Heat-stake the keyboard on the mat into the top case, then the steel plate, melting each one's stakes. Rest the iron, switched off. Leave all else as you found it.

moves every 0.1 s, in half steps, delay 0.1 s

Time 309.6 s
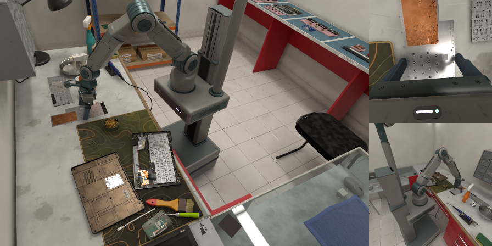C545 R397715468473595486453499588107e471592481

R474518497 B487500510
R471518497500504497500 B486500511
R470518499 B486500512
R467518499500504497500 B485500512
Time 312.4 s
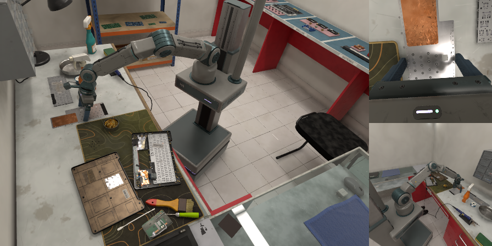C545 R397715465473595486452499588107e491621490

R493516508
R495516507499502498500
R499516506
hold
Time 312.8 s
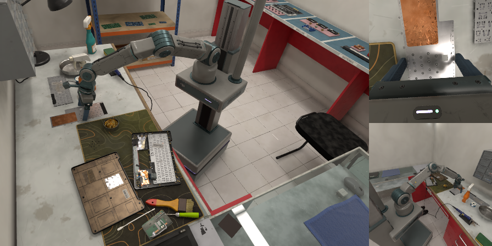C545 R396715467473595486453499588107e491621491

hold
hold
R505502503500500500500
R515502509
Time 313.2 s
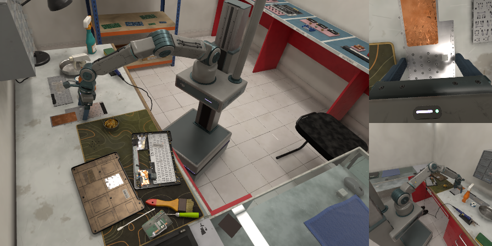C545 R397715467473595486453499588107e491620491

R528502516
R542502523
R548504525
R551504526
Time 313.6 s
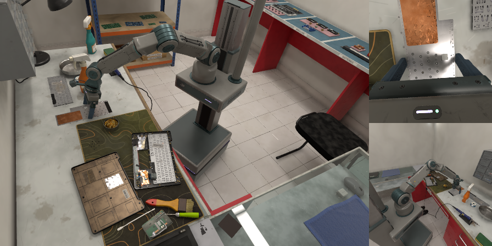C545 R404715472472595486453499588107e496613492

R551504526
R551504526
R551504528
R551504528
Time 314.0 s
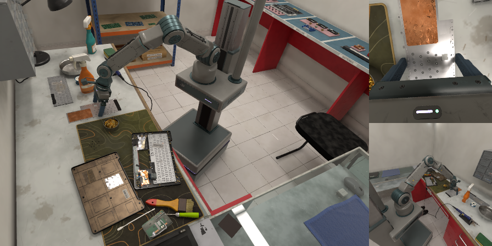C545 R415715477472595486453499588107e501604494

R550504527
R551504526
R552506527
R551506528
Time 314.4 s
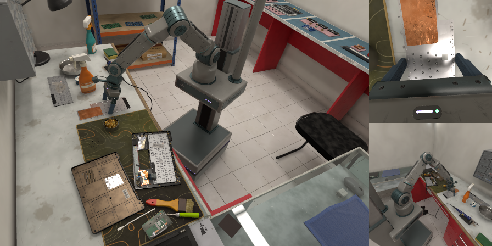C545 R425715482472595486453499588107e504598497

R550506527
R551506526
R551506526
R550506527
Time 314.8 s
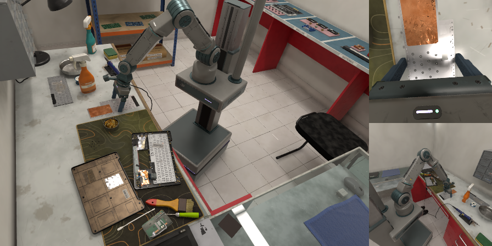C545 R436715488472595486453499588107e508591502

R550506527
R551506529
R551506529
R550506527
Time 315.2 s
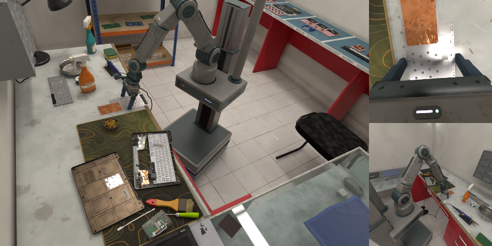C545 R448715495473595486453499588107e511583512

R547506524
R544508523
R533506519
R520506512
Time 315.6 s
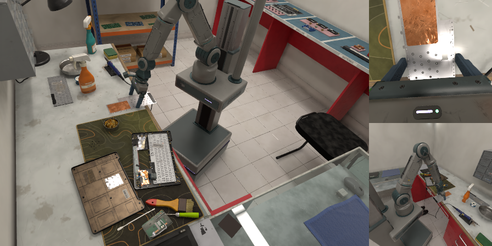C545 R457715499473595486453499588107e511580519

R508506504
hold
hold
hold
R501506502
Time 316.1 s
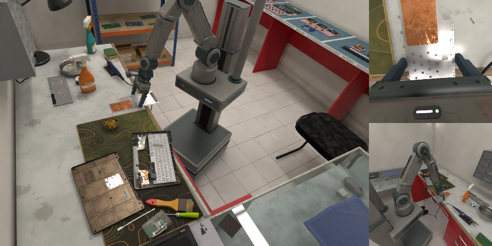C545 R459715500473595486453500588107e510578523

R505506503
R512508506
R515508509
R519508511502502499500
